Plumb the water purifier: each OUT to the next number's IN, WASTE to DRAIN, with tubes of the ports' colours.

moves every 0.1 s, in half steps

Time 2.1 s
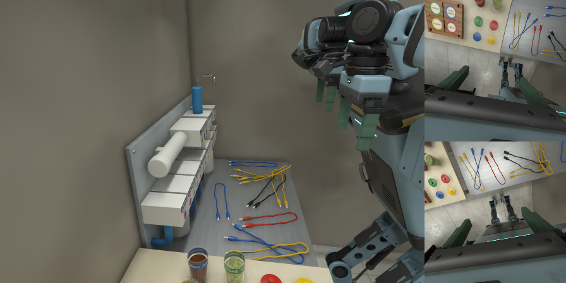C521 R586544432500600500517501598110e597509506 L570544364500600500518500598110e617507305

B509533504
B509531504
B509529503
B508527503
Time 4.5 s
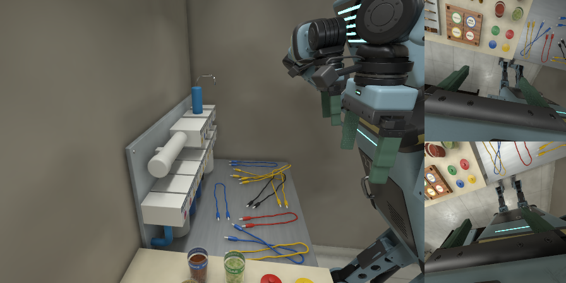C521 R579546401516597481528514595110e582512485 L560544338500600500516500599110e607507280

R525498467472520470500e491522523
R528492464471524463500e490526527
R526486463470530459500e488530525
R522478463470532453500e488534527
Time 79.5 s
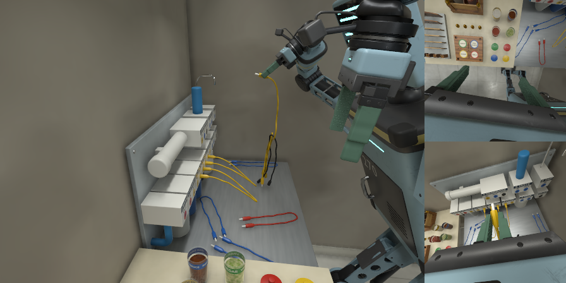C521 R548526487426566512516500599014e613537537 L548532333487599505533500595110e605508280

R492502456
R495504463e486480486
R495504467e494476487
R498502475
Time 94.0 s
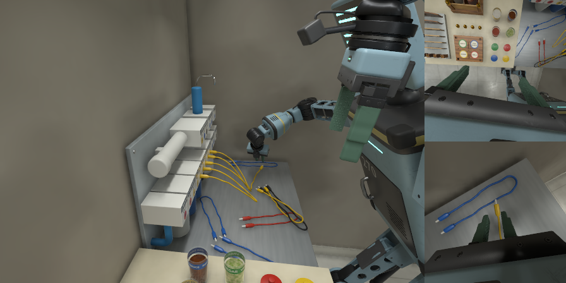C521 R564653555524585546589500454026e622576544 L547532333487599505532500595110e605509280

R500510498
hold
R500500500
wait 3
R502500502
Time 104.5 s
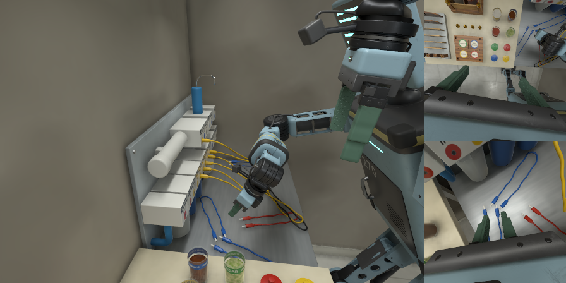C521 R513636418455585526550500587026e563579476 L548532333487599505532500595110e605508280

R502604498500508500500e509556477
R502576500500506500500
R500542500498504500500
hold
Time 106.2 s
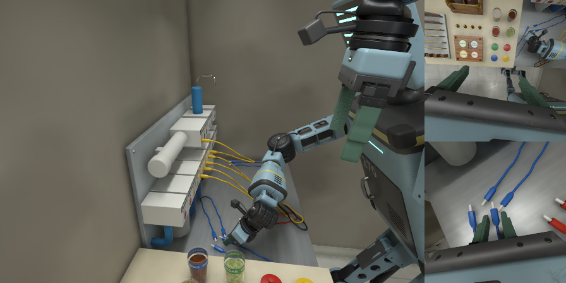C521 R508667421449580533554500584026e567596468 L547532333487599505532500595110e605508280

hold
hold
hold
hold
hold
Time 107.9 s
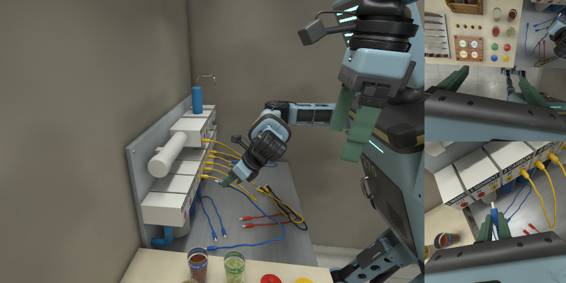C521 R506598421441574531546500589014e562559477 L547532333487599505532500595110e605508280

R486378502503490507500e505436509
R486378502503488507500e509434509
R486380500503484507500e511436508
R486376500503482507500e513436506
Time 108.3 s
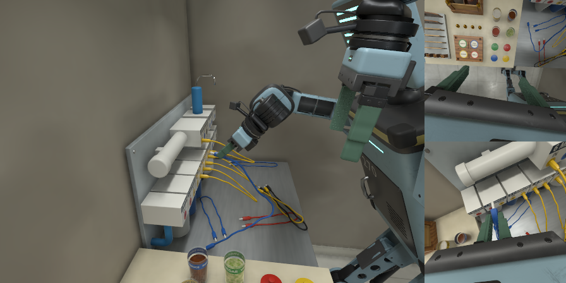C521 R503575421435571526537500593014e563548478 L548532333487599505533500595110e605508280

R486378500503480507500e515440508
R486378498501480506500e517444507
R486380500501480506500e520444505
R486382498501480508500
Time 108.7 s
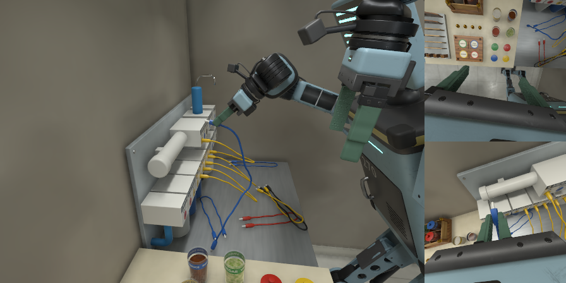C521 R500548421428567517523500597014e567535480 L547532333487599505532500595110e605508280

R490412499501484506500
R494440499501490504500
R496472499502494502500
hold
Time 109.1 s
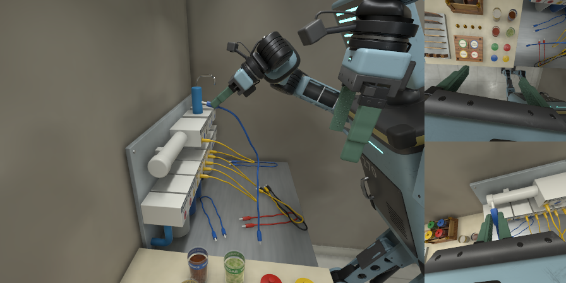C521 R499537421425565512516500599014e569530479 L547532333487599505532500595110e605509280

hold
hold
hold
hold
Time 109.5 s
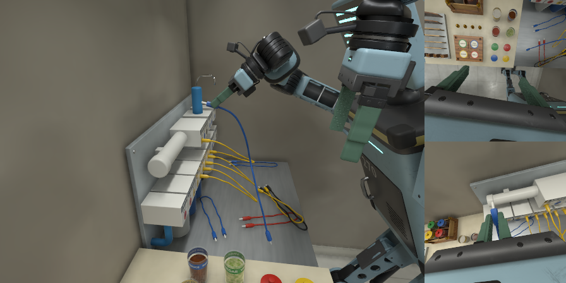C521 R499537421425565512516500599014e569530479 L547532333487599505532500595110e605509280

hold
R500502500
hold
hold
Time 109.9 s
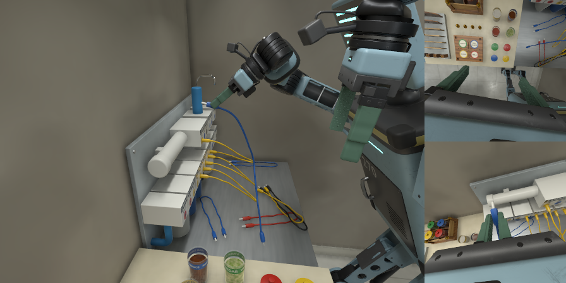C521 R499537421425565512516500599014e569530479 L547532333487599505532500595110e605509280

hold
hold
hold
hold
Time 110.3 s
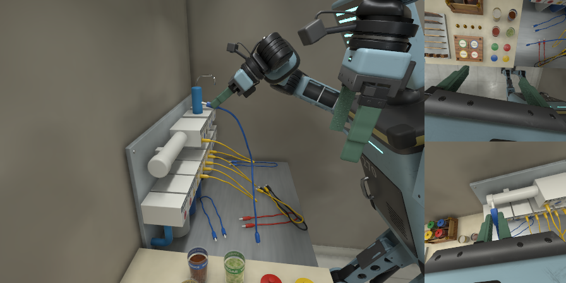C521 R499537421425565512516500599014e569530479 L547532333487599505532500595110e605509280

hold
hold
hold
hold
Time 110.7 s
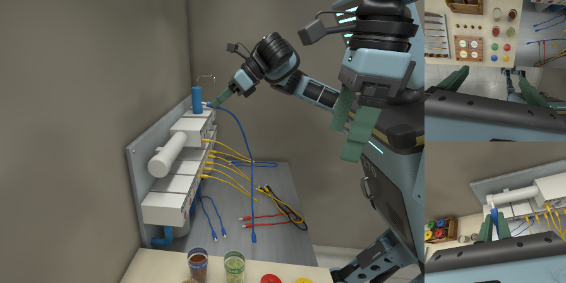C521 R499537421425565512516500599014e569530479 L547532333487599505532500595110e605509280

hold
hold
hold
hold
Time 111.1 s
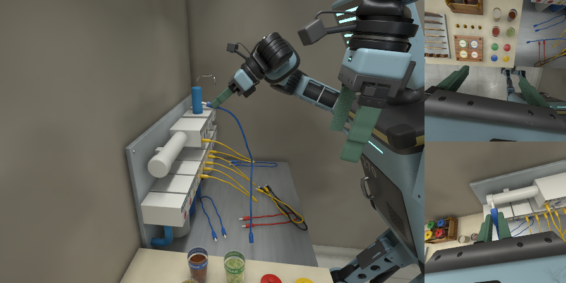C521 R499537421425565512516500599014e569530479 L547532333487599505532500595110e605509280

hold
hold
hold
hold
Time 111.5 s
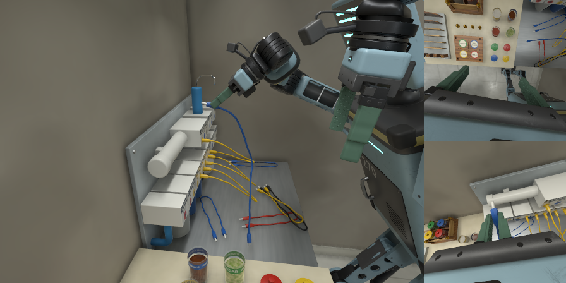C521 R499537421425565512516500599014e569530479 L547532333487599505532500595110e605509280

hold
hold
hold
hold
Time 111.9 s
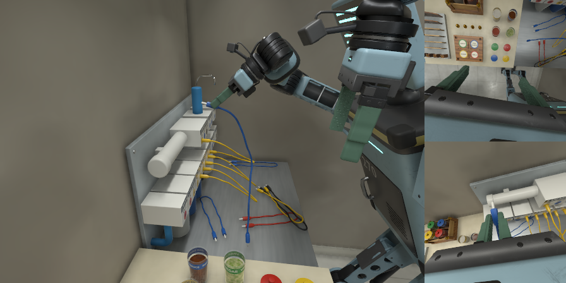C521 R499537421425565512516500599014e569530479 L547532333487599505532500595110e605509280

hold
hold
hold
hold
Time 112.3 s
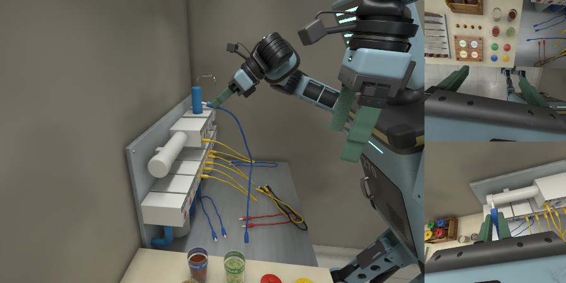C521 R499537421425565512516500599014e569530479 L547532333487599505532500595110e605509280

hold
hold
hold
hold
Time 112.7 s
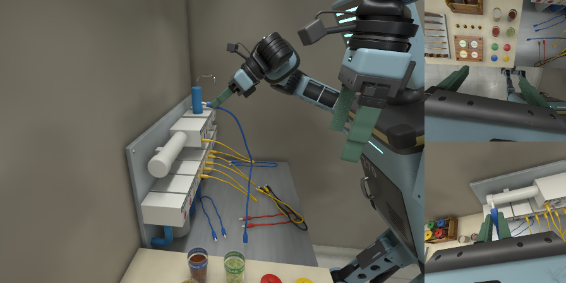C521 R499537421425565512516500599014e569530479 L547532333487599505532500595110e605509280

hold
hold
hold
hold
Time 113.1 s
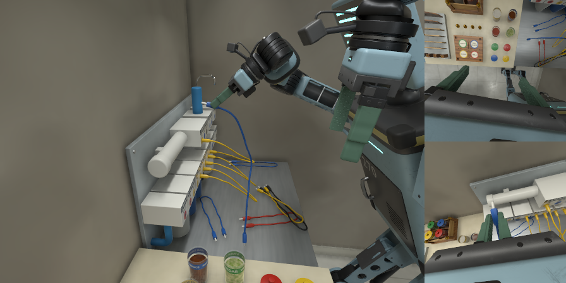C521 R499537421425565512516500599014e569530479 L547532333487599505532500595110e605509280

hold
hold
hold
hold
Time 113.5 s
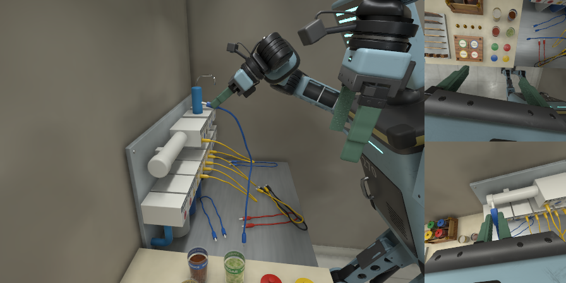C521 R499537421425565512516500599014e569530479 L547532333487599505532500595110e605509280

hold
hold
R517504521498500498500
R536510546499500496500
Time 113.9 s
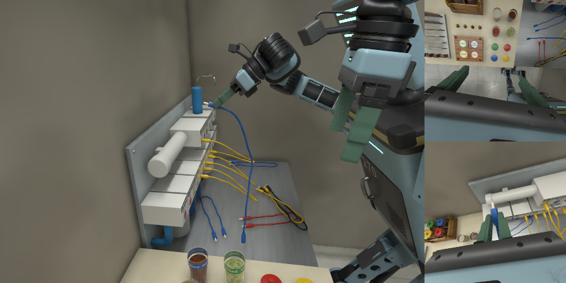C521 R501538423426566512516500599014e570530482 L547532332487599505532500595110e605509280

R555518577499500494500
R571524595499500492500e533514604
R578526604499502492500
R577522606499502492500e559508608
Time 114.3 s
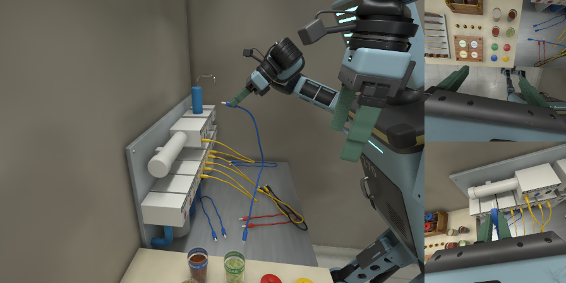C521 R517543444429569511516500599014e576534502 L548532333487599505533500595110e605508280

R569520609499500490500e574502606
R560514614497500490500
R551510619497500490500
R543508621499502490500
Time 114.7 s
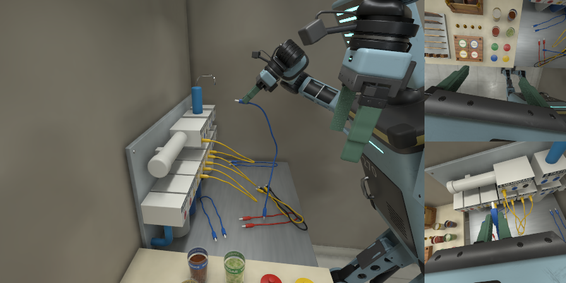C521 R529546469433574510515500599014e592538524 L548532333487599505532500595110e605508280

R536504625499502492500e585528571
R534502624499500492500e590526564
R534500626499500492500
R532500626499500492500
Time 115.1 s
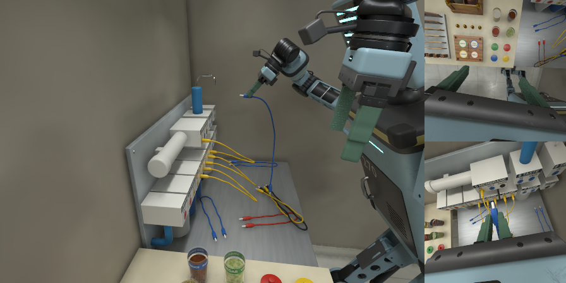C521 R537546496438577510516500599014e611544539 L548532333487599505532500595110e605508280

R532502626499500492500
R532502626499502492500
R530502626499502492500
R528502623499500492500
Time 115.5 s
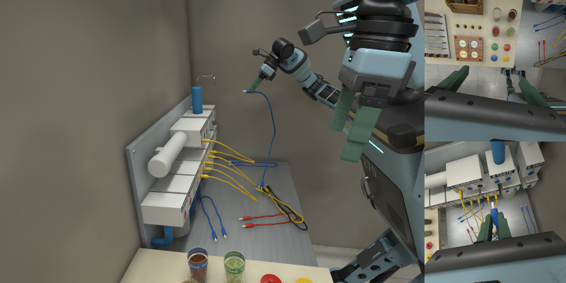C521 R543547524442581509516501599014e627551545 L548532333487599505532500595110e605508280

R525506619499500492500
R519512606499500494500e538508505
R508534570501502494500
R498556530
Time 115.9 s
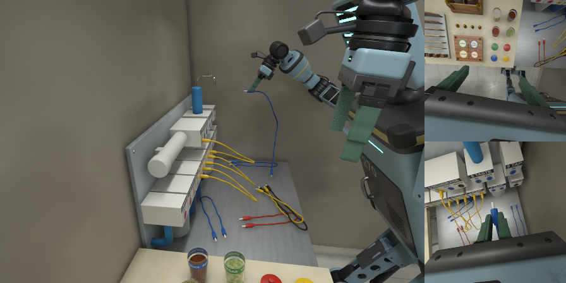C521 R546552543446584509516500599014e635553547 L548532333487599505532500595110e605508280

R485572494
R476576470
R465572446
R454564429
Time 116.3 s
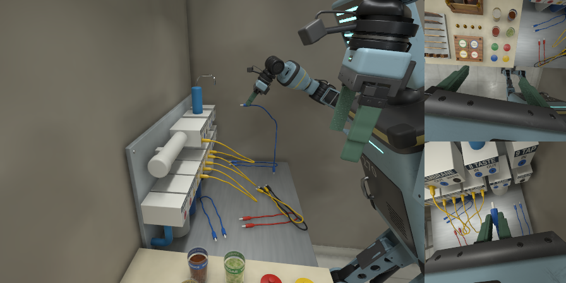C521 R540568535446584509517500599014e637557547 L548532333487599505532500595110e605508280

R442552413
R433546403
R430542399500498500500
R432542399
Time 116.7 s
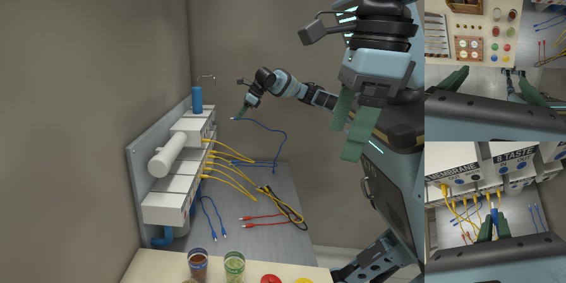C521 R526578514446584509516500599014e621559545 L547532333487599505532500595110e605508280

R432542399e414502469
R431542405e411504461
R425536430e421506460
R425536459
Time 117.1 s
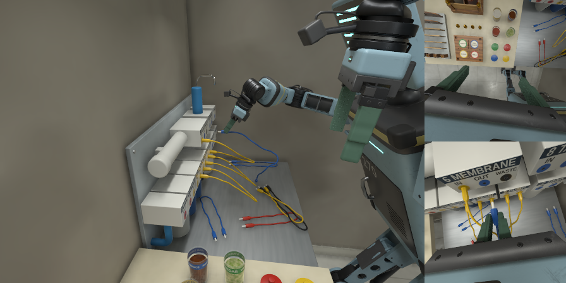C521 R510587497447584509516500599014e602560536 L547532332487599505532500595110e605508280

R437526487
R457518502500500502500
R479508505
R493500503
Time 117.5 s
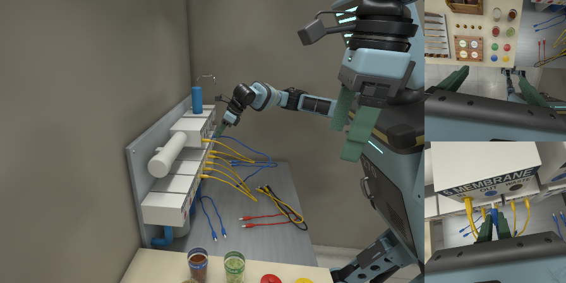C521 R502590496446584509516500599014e595561532 L547532333487599505532500595110e605508280

hold
hold
hold
hold
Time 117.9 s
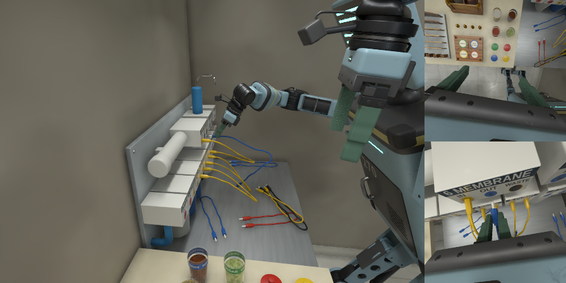C521 R502590496446584509516500599014e595561532 L547532333487599505532500595110e605508280

hold
R500498500
hold
hold
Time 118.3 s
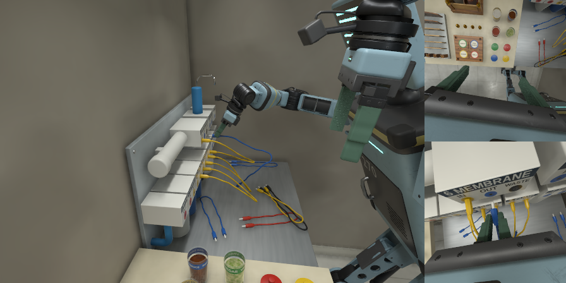C521 R502590496446584509516500599014e595561532 L547532333487599505532500595110e605509280

hold
hold
R490500503
R479500503
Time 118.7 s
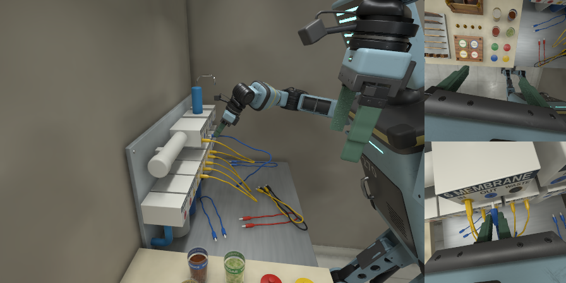C521 R500590497446584509516500599014e594561531 L548532333487599505532500595110e605509280

R475500502
R475500502
R471500506
R465500507
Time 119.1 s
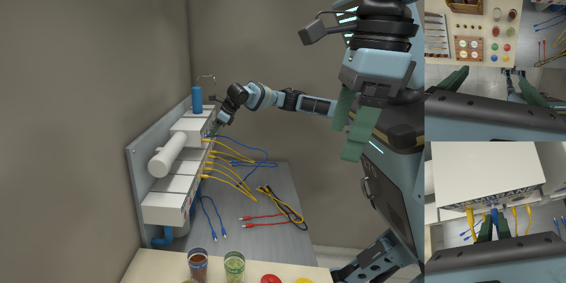C521 R495590497447584508516500599014e591561529 L548532333487599505532500595110e605509280

R458500508
R454500507
R454500509
R460500508
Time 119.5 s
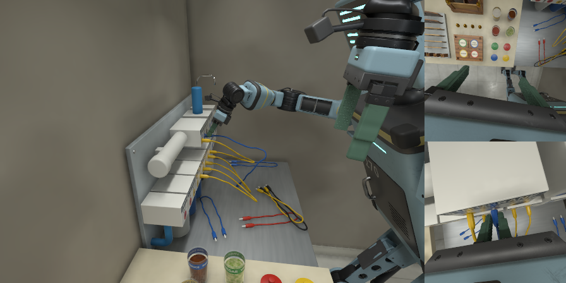C521 R493590498450586508516500599014e587561525 L549532332487599505533500595110e605509280

R483500504e511496510
R506500501
R510500499
hold
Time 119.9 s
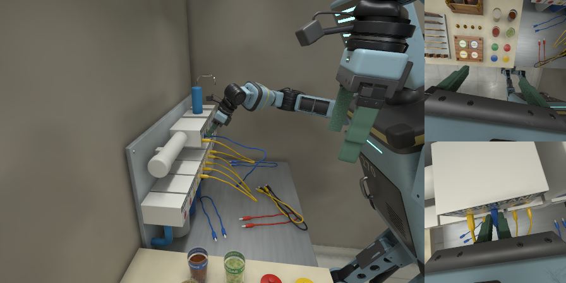C521 R493590498446584509516500599014e590561528 L547532333487599505532500595110e605508280

R508498497
hold
R502498500500500500500 B500500500
hold
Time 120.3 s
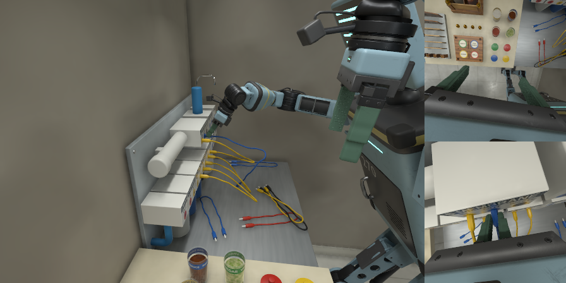C521 R493590498446583509516500599014e590561528 L547532333487599505532500595110e605508280

hold
hold
R500500500
hold
hold
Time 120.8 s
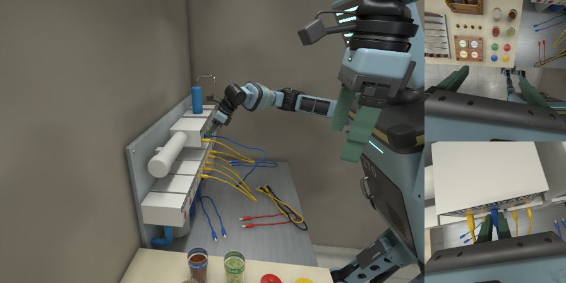C521 R493590498446583509516500599014e589561527 L547532333487599505532500595110e605508280

hold
R500500500500500500513
hold
hold
hold
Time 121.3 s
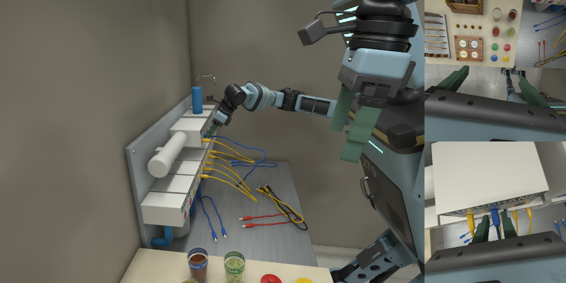C521 R493590498446583509516500599027e589561527 L547532333487599505532500595110e605508280

hold
R510488499
R527470496
R544460506497506495500
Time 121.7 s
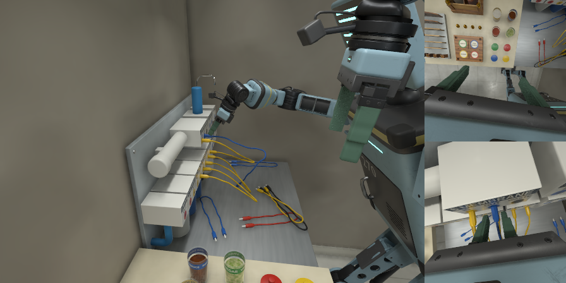C521 R496586497446584509516500599027e591560529 L547532333487599505532500595110e605508280

R559462523492516489500
R572472545484528482500
R582490564477540476506
R586506575472544474500
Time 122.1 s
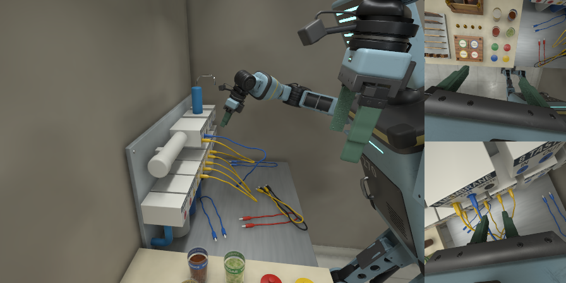C521 R513581508460591508540510591033e598558534 L547532332487599505532500595110e605508280

R586514575469544475500e560502535
R581524570467544479500e569508536
R577536566466542483500e570514532
R572548561464540487500
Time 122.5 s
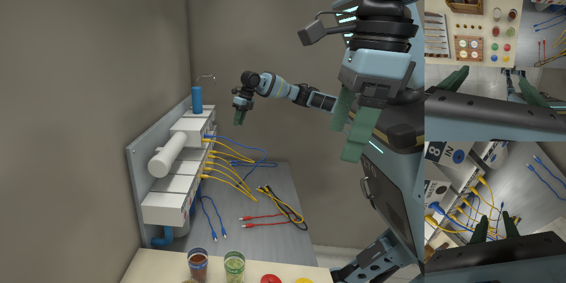C521 R530587523474596494568523570033e613560542 L548532333487599505532500595110e605508280

R568556558463540491500
R563570550463538493500
R555570536464536497500
R544576519464536501500
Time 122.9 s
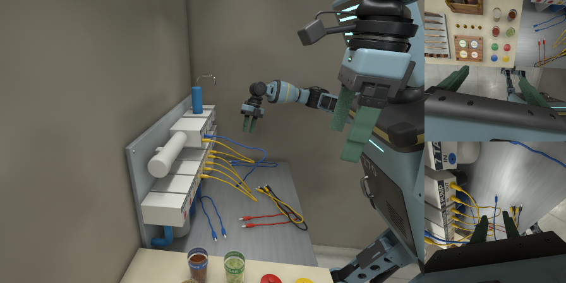C521 R543602533473593474585535539033e631564547 L547532333487599505532500595110e605508280

R535582499465534505500
R523590481465534507500
R513594466466532511500
R508596459468530513500
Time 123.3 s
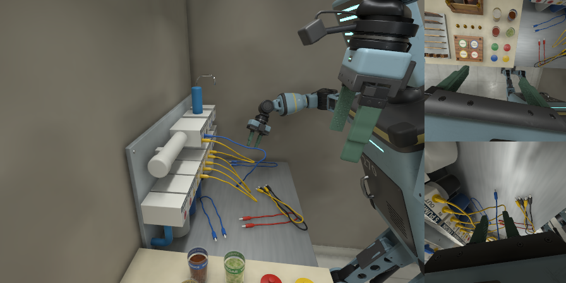C521 R547622528459582459588547506033e645566548 L547532333487599505532500595110e605508280

R504594456471530516500
R494588455477526517500
R482580455484518514500
R466568455491510509500
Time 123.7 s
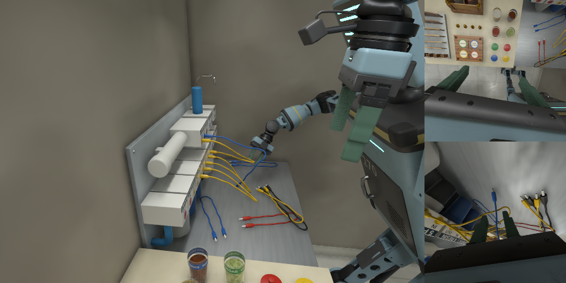C521 R545641519444570455582555484033e646569548 L548532333487599505532500595110e605508280

R456560457495504505500
R457544465e450532495
R467530475e460518496
R482514487
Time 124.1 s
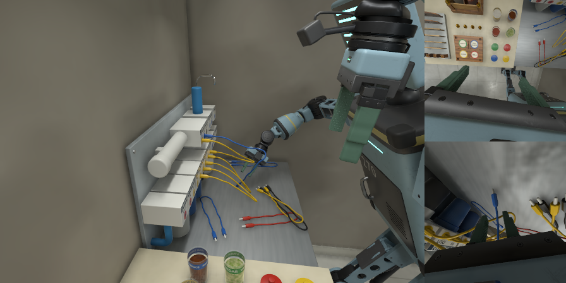C521 R537650512443569455581556483033e636576547 L547532333487599505532500595110e605508280

R495506493
hold
R500500500
hold
R494510499502502498500
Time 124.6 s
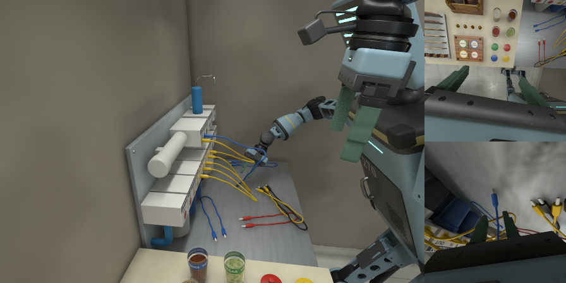C521 R536650512443569455581556483033e635576546 L547532333487599505532500595110e605508280

R486524498504506499500
R476540497505508497500
R470552496507508495500
R471548492505506497500
